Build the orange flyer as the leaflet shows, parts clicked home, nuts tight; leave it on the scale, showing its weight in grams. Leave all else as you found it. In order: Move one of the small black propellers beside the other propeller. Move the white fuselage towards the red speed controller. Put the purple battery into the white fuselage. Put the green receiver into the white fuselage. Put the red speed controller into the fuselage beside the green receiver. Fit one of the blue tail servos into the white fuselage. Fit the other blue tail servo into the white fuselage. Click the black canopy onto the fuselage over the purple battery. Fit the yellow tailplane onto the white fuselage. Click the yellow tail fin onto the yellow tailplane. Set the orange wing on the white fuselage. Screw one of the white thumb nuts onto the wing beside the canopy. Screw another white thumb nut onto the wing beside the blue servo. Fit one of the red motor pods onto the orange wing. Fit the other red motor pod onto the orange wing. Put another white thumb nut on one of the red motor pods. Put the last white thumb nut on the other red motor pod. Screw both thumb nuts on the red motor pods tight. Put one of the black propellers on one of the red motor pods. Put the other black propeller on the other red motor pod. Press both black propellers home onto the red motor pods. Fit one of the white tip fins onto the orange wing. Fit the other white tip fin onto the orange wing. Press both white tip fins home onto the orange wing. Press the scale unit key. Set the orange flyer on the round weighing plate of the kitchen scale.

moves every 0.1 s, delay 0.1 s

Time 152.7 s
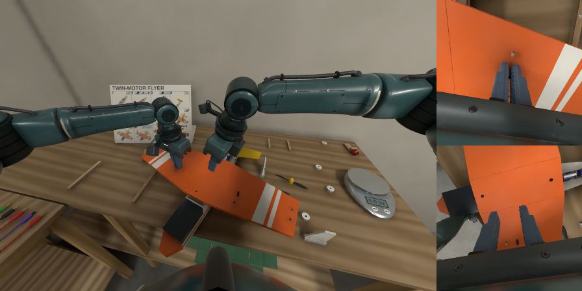C537 R499577332474595515551500586030e587520308 L465598349500600501415499553005e406535304 E500538

hold
hold
L501501499
L502503499500501499500
L502505499
L501506500
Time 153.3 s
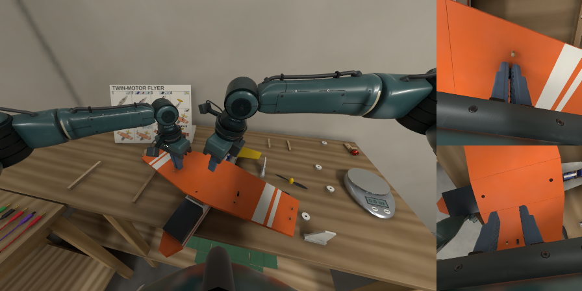C537 R499577332474595515551500586030e587520308 L466599349501600501416500554005e405535304 E500538

L500507500
L500506500
hold
L500501500
hold
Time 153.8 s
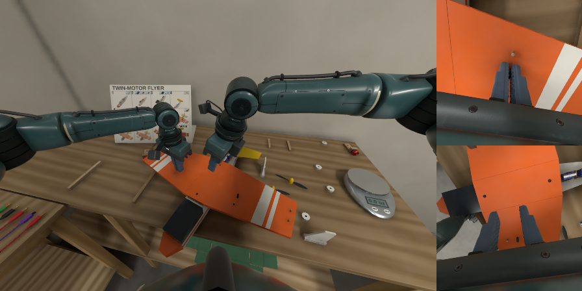C537 R499577332474595515551500586030e587520308 L466601349501600501416500554005e405537304 E500538

hold
L500502500
L500505500
L500506500
L500505500499500500540
L500503500
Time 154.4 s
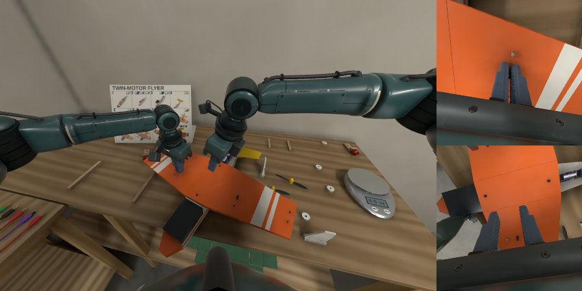C537 R499577332474595515551500586030e587520308 L466603349501600501416500554005e406538304 E500538

hold
hold
hold
hold
hold
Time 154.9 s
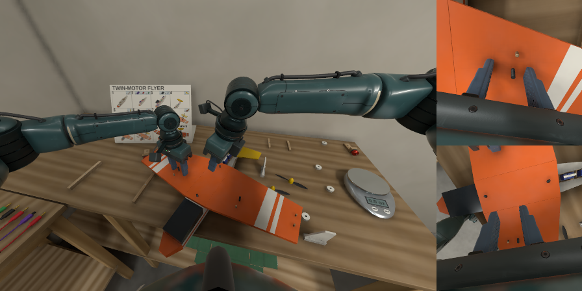C537 R499577332474595515551500586030e587520308 L466604349501600500416501554045e406538305 E500538

hold
R501489500 L500491499
R505481501500501500512 L498481498
R521486507499507499500 L490472491501498500500e487485491
R538500513498513498500 L481470483500497500500e478483484
R548511517497517498500 L473472477500496500500e472484478
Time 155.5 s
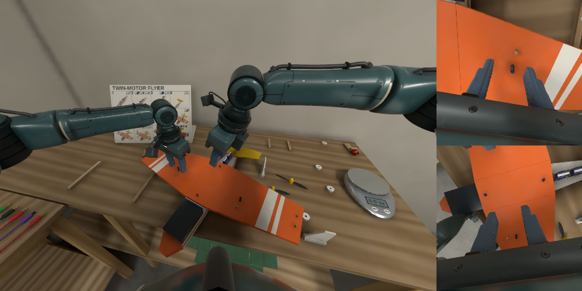C537 R502572333475595516554500584040e589518306 L464597347501600501415500553045e404535303 E500538

R551516518497518498500 L468474474499496500500
R551517517497518498500e528507485 L466475472499496500500
R551518517497518497500e525506485 L466475471499495500500
R551517518497518497500e522507486 L467476472499495501500
R551517518497518497500e519508487 L469477474500496501500
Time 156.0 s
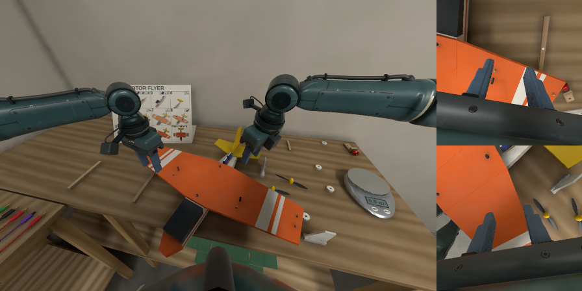C537 R526579341483597517575502566042e604522299 L450585335501600501412501547045e388529289 E500538

R551517518497518497500 L474480478500496501500
R551517517497518497500 L478484482499497500500
R550517517497518498500 L485489487499498500500
R550518517497518499500 L490493492
R550517517496518499500e509506492
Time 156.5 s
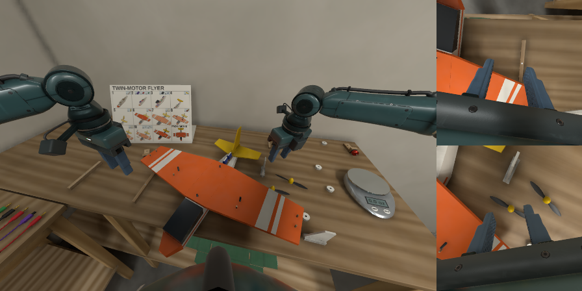C537 R555589351494599515594501535042e614527292 L436574323501600501409500541045e378528275 E500538

R550517517496518500500 L499499499
R549516518497518500500
R549517517496518500500
R550517517496518500500
R550517517496518500500
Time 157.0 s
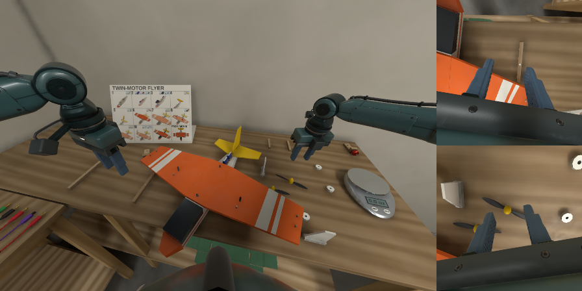C537 R582598360498600509600502502042e617532290 L435573322501600501409500540045e378528274 E500538

R549517517497518500500e494508508
R548516517497517500500e490508512
R544515516497516499500e486509515
R537515514497514499500
R523515509499509500500
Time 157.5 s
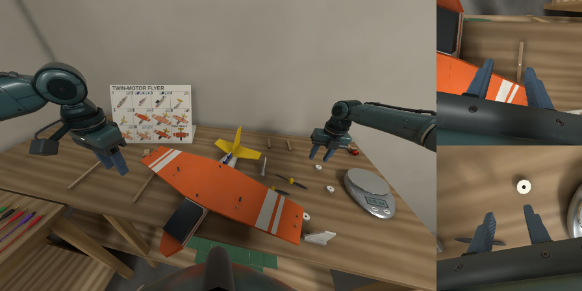C537 R607607368499600502596501471042e613537294 L435573322500600501409500540045e378528274 E500538

R510515504
R503509501
R500503501500500499500
R500500501
R500500500
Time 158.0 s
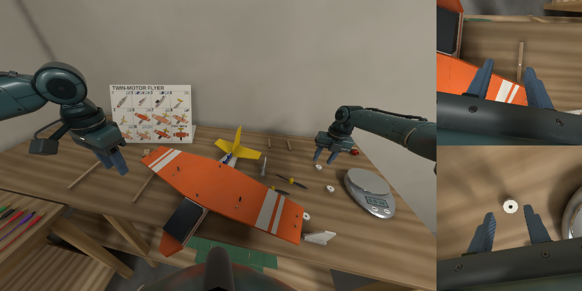C537 R613613371499600500593501463042e609541297 L435573322500600501409500540045e378528274 E500538

R500501500
R500507499
R500513499
R500517499
R500517500
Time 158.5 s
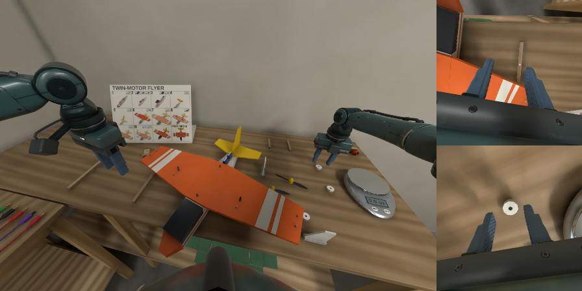C537 R613616370500600500593500463042e609542298 L435573322501600501409500540045e378528274 E500538

R500515500
R500511500
R500506500
hold
hold
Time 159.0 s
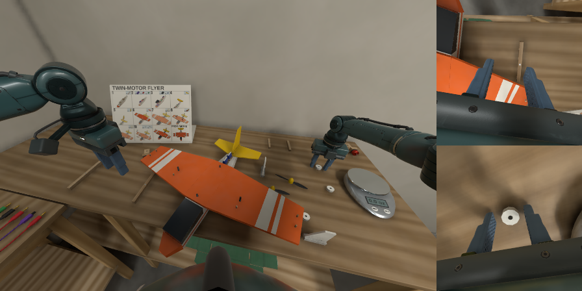C537 R613622370500600500593500463042e608546298 L435573322500600500409500540045e378528274 E500538

R500499500500500500476
hold
hold
hold
hold
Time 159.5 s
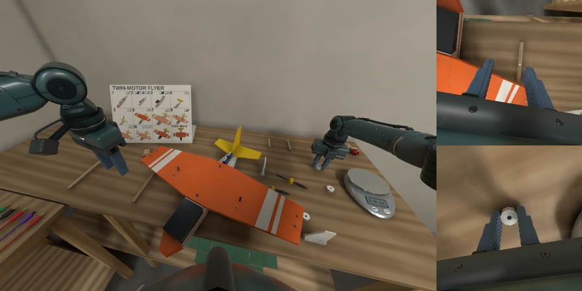C537 R613622370500600500593500463023e608546298 L435573322501600500409500540045e378528274 E500538

hold
R500500500500500500495
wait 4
R500489500
R498478497500499500500
R489469487500495500500
R479468476499490500500e524475477 Le500500500
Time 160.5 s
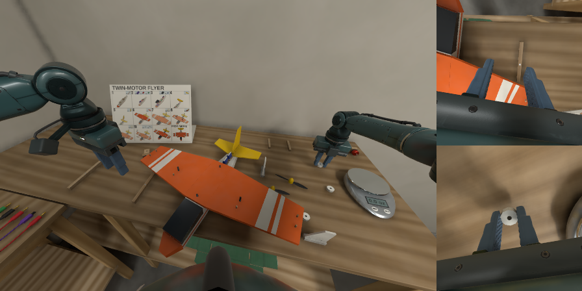C537 R613616369500600500594500465022e610543297 L435573322501600500409500540045e378528274 E500538

R473468469499487500500e524474474
R470469465499486500500e522479473
R468470464499485500500
R468470464499485500500
R468470464499485500500
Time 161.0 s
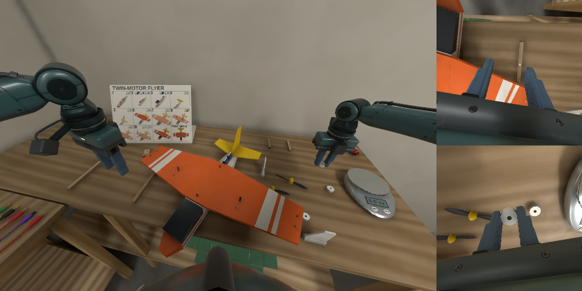C537 R598600353501600501599500488022e621533284 L435573322501600500409500540045e378528274 E500538

R468470464499486501500
R468470464499486501500
R468470465499485500500
R469470466499485500500
R470472467499486500500e501488494
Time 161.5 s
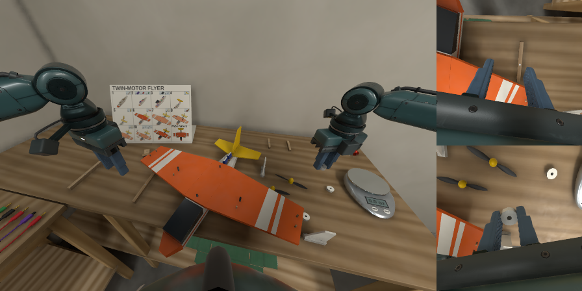C537 R581584335500600501599500514022e626528276 L435573322501600500409500540045e378528274 E500538

R474476472499489500500
R480481478499491500500
R486487485499493500500
R492493491499496500500
R496497496
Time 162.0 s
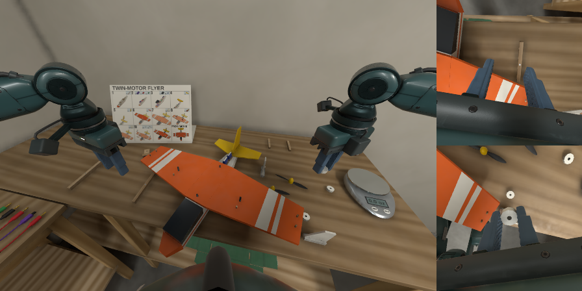C537 R570573323501600500595499531022e627524274 L435573322500600500409500540045e378528274 E500538

hold
hold
hold
B500500495
B500500481
B500500462
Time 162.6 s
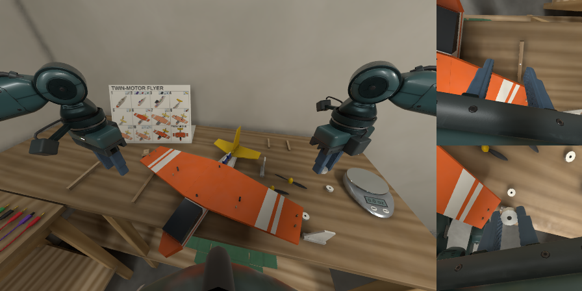C537 R570573323501600500595500531022e626524275 L435573322501600501409500540045e377528273 E500538

B501500448
B501501443
B501501448
B500500462
B500500481
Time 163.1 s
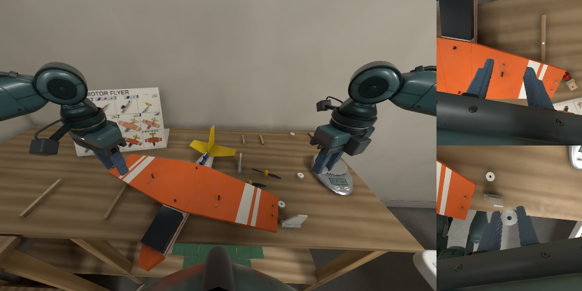C537 R570573323500600500595500531022e626524276 L435573322500600500409500540045e377528272 E500538

hold
hold
hold
hold
L500500500
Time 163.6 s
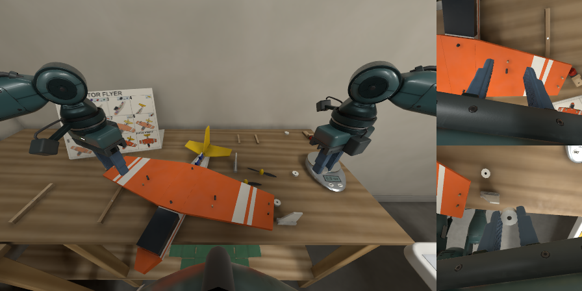C537 R570573323500600500595500531022e626524274 L435573322500600500409500540045e378528274 E500538

hold
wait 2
R499489500 L500489501
R495481499500499500500 L499480503500498500460
R480486497500496500500 L496486512500488500460
R463499495500492500500 L493501521500477500461
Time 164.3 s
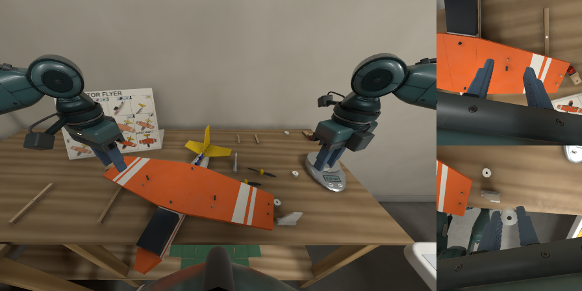C537 R569569323500600500595500532022e626522274 L434569323501600501408500540040e378527275 E500538

R452510495500489500500e477490529 L490513529500470500500
R449514494500488500500e473490531 L489517531500467500500
R449516494500488500500e469493533 L489518531500467500500
R448516494500489500500e467495533 L489519532500467500500
R448516494500489501500e463496532 L489519532500467500500
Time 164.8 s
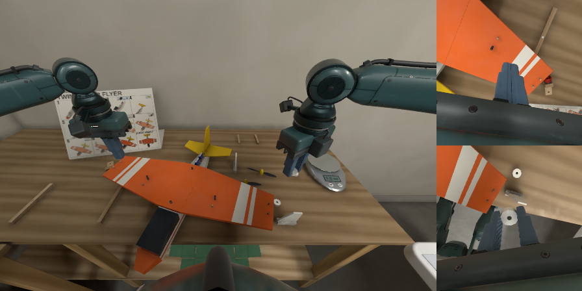C537 R546573320501600500587499548022e614517289 L430574336500600500401500489000e381528280 E500538

R448516494500488501500e460498530 L489519531500467500500
R449516494500488500500e457500529 L489518531501467500500
R449516494500489500500e453503527 L489519532501467500500
R448515494500489501500e453504523 L489518532501467500500
R449516494500489501500e450506520 L490519531500467500500
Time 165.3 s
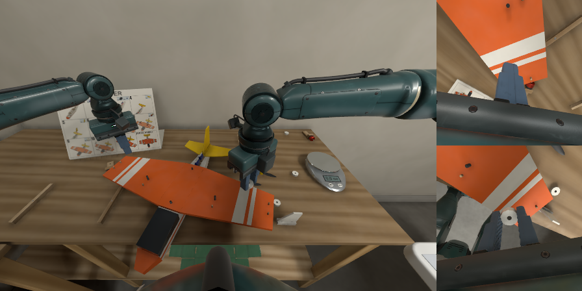C537 R518581316501600500576500566022e591517305 L424584353500600500424500435000e387530288 E500538

R448515494500488500500e450506517 L490518531500467500500
R448516494500488500500e449507513 L490518531500468500500
R448516494500488501500 L490518527501471500500
R450516494500489501500 L492516522501475500500
R455514495501490500500 L495515514501485500500
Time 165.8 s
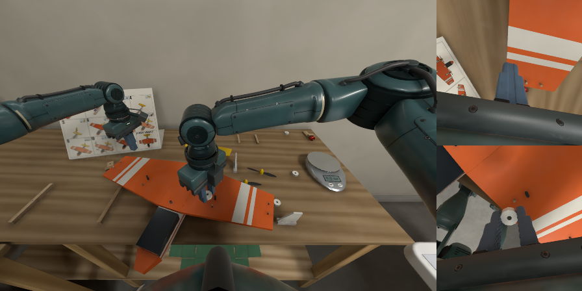C537 R491589313501600499560500580022e565520313 L418593369500600499472499404000e396534297 E500538

R462514496501491500500 L498515507
R476515498e476507499 L500510502
R490515499500498501500 L501503500500500500500
R499509500
R501504500 L500500500
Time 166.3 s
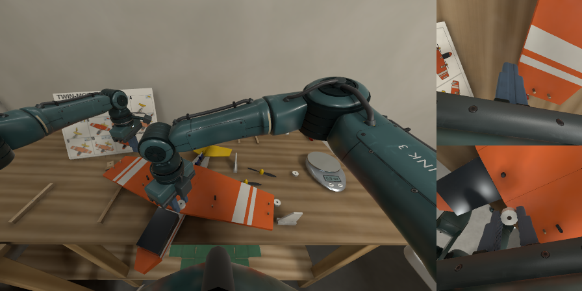C537 R475597311500600500550500587022e548526313 L417599372500600500486500401000e399537300 E500538

hold
hold
R493499504 L500507500
R486499509 L500514499500501500500e501503502
R480500513 L499519500
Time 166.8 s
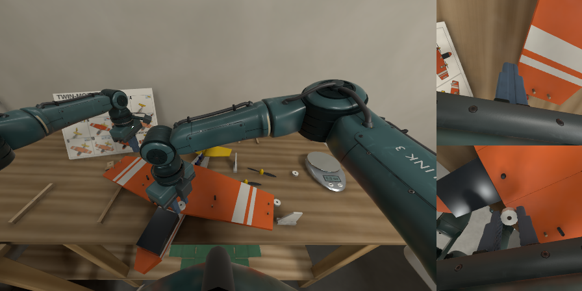C537 R474598311500600500550500587022e547527313 L417600373500600500486500401000e399537300 E500538

R479500514 L500518500
R482501511 L500516500
R487503508500500500500 L500512500
R494504504 L500506500
R498505502
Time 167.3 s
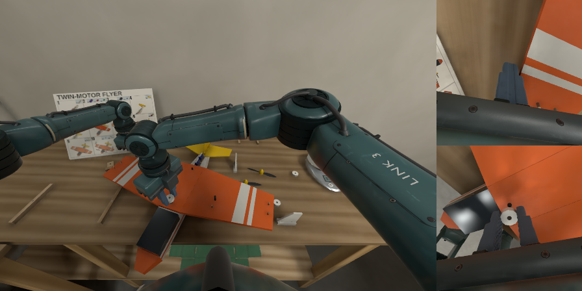C537 R465599317500600499550500587022e538530312 L417609372500600500485500401000e400541301 E500538

R500505500
R500506500 L500500500
R500506500
R500506500
hold
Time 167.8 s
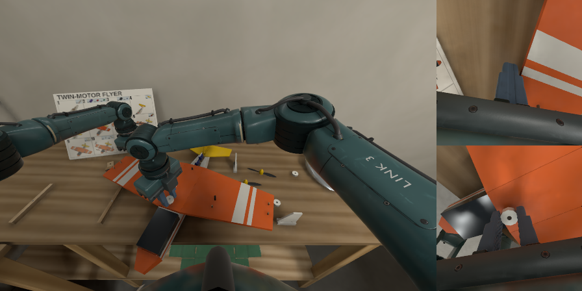C537 R464602317501600500550500587022e538532312 L417609372500600500485500401000e400541301 E500538

hold
hold
hold
hold
hold
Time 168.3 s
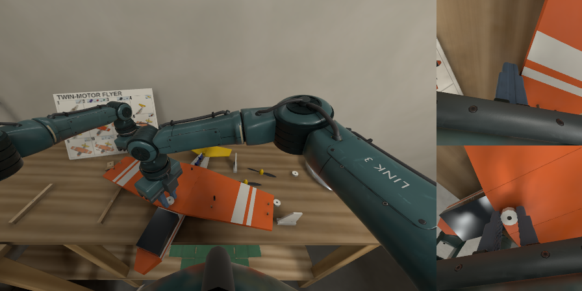C537 R464603317500600499550501587022e538532312 L417609372500600500485500401000e400541301 E500538

R500500500501524500500e499495499
R500500500502549500500
R500500500502561500500e499492498
R500500500502562500500
R500500500502562500500e498492498
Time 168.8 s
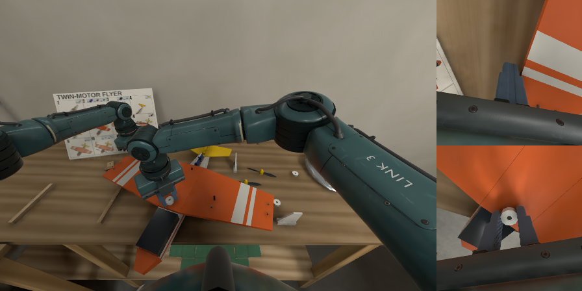C537 R464602317500600499588500548022e537530312 L417609372500600500485500401000e400541301 E500538

R501500500502561500500
R501500501502561501500e499490498
R501500501502562501500
R500500500502562500500
R500500500502562500500e497491497
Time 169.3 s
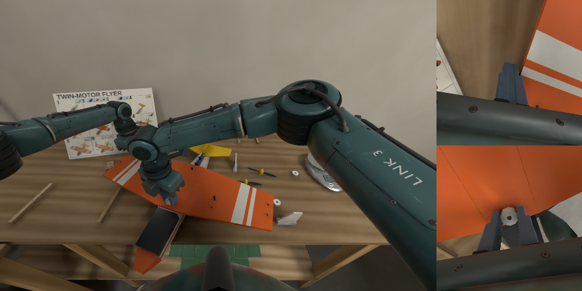C537 R465602317499600500582501443023e537526311 L417609372500600500485500401000e400541301 E500538

R500500500502562501500
R500500500502562501500e497488496
R500500500502562501500
R500500500503562501500e495488495
R500500501503562501500e494487494
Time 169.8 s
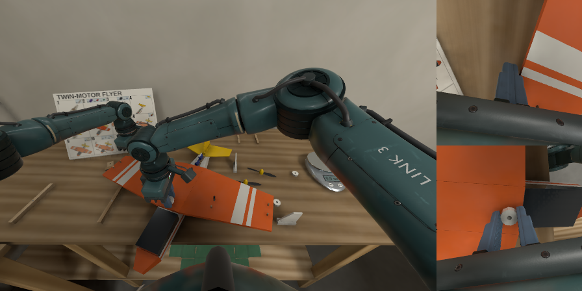C537 R465602317500600500497500400023e535522309 L417609372500600500485500401000e400541301 E500538

R500500501502562501500
R500500501502562500500e498497498
R500500500502562500500
R500500500502562501500e500503501
R500500500502561501500
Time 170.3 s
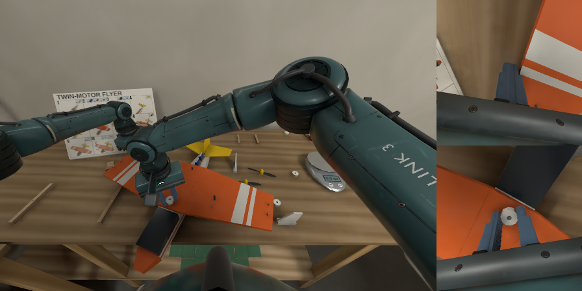C537 R464602317500600501405501469023e533518308 L417609372500600500485500401000e400541301 E500538

R500500500502561500500e500503501
R500500500502562500500
R500500500502562501500
R500500500501554501512e497490495
R500500500500513500500
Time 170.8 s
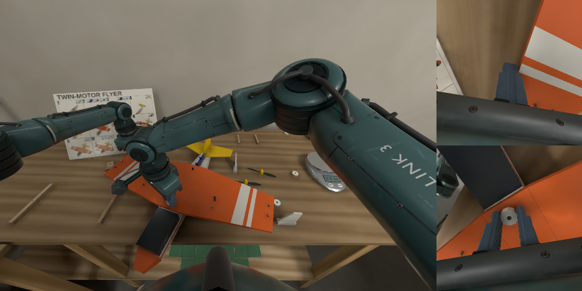C537 R464603317501600500430501571023e533519308 L417609372500600500485500401000e400541301 E500538

R500500500500468500500
R500500500499443500500e505510505
R500500500499437499500
R500501500499437499500e504509504
R500500500499437499500
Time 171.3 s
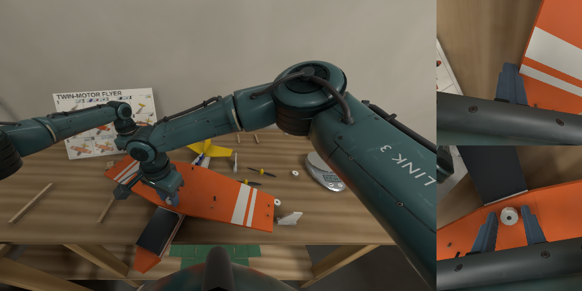C537 R464602317501600500406501533035e534520309 L417609372500600500485500401000e400541301 E500538

R500500500498438499500
R500500499498438499500e505508503
R500500500499437499500
R500500500499437499500
R500501500498438499500e503507502
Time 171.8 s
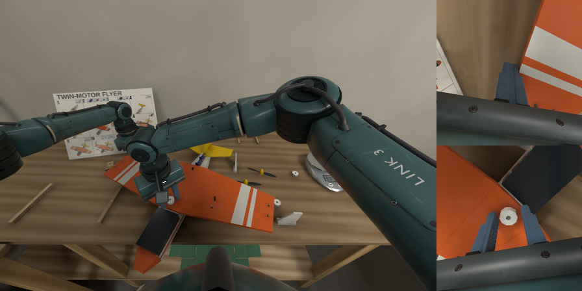C537 R465602317500600501429501430035e536525310 L417609372500600500485500401000e400541301 E500538

R500500500498438499500
R500500500499437499500
R500500500499437500500e503506502
R500500500499437500500
R500500500499438499500
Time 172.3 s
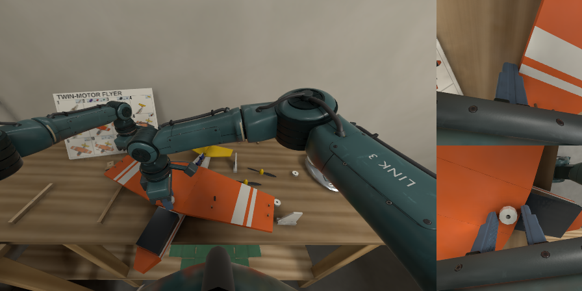C537 R465603317499600501533501405035e538529312 L417609372500600500485500401000e400541301 E500538

R500500500498438499500e500506501
R500500501498438499500
R500500500499437499500
R499500500499445499484e501504500
R499500500500487500500
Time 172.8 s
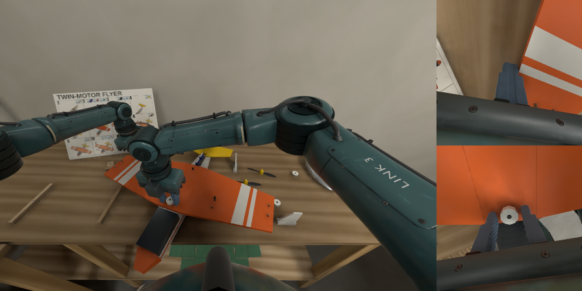C537 R465603317500600499599500488035e538533312 L417609372500600500485500401000e400541301 E500538

R500501500501533500500e499495499
R500501500502557501500
R500501500502562501500
R500501500501563501493e499494499
R500501500501563501504
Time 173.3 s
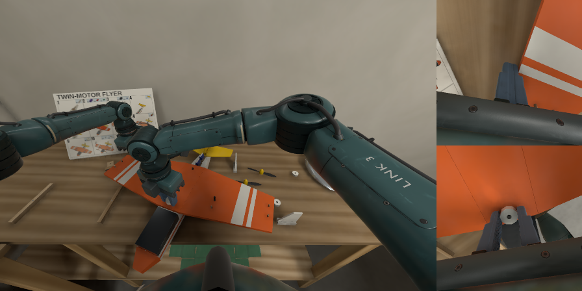C537 R464602317499600500585501447024e538532312 L417609372500600500485500401000e400541301 E500538

R500501500502563501500e497491498
R501501500502563501500
R501501500501562501500
R501501500501562501500e496492498
R500501500502563500500
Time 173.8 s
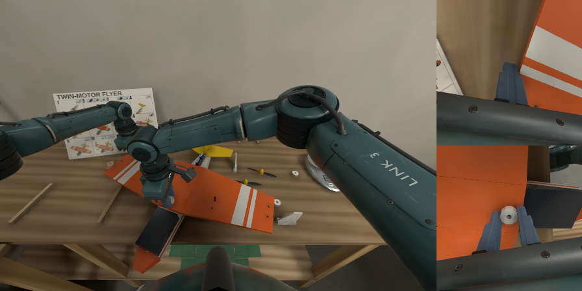C537 R464602317499600500488500401024e538528311 L417609372500600500485500401000e400541301 E500538

R500501500502563500500
R500500500502563501500e496491497
R500500500502562501500
R500500500502562500500
R500500500501563500500e495491496
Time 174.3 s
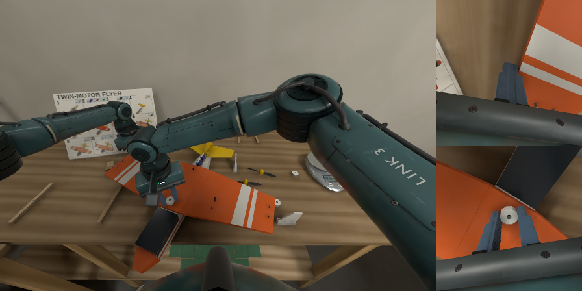C537 R465603317500600501405500467024e536524310 L417609372500600500485500401000e400541301 E500538

R500501500501563501500
R500500500502563501500
R500500500502562500500e494488494
R500500500502558500500
R500500500501538500500
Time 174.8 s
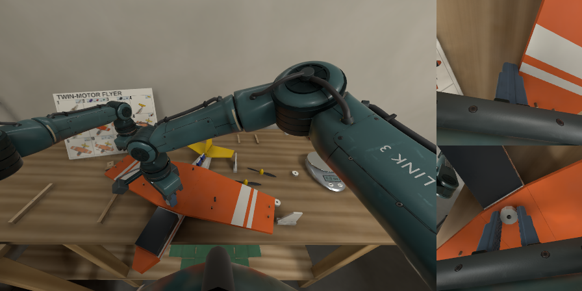C537 R465603317501600500430501571024e533519308 L417609372500600500485500401000e400541301 E500538

hold
hold
hold
R500500501500475500510
R499500502500451500500e504507504
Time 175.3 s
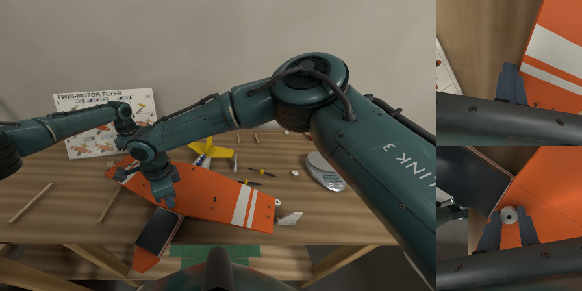C537 R465603317501600500457501590024e532517307 L417609372500600500485500401000e400541301 E500538

R500501502499439499500
R500500501499437499500e503509504
R499500501499437499500
R499500501499438499500e503508503
R499501501499438499500
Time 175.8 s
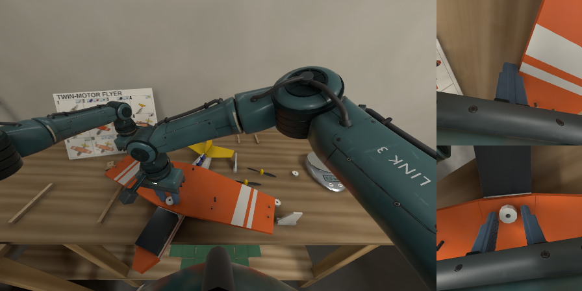C537 R464603318501600501401501511034e535522309 L417609372500600500485500401000e400541301 E500538

R499500501499437499500
R499500500499437499500e503509503
R499500500499437499500
R499500500499438499500e501504501
R499501500499438499500
